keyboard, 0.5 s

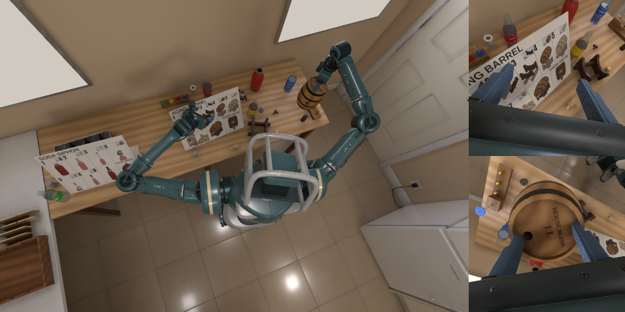R 469 895 650, 1 100 -1, -51 0 -86, 69. L -81 1000 526, 36 65 67, 88 0 -47, 91. Base. Camera 1380, 7 95 29, 100 -7 0

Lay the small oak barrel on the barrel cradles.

R> z5 B 4 -23 -3.7
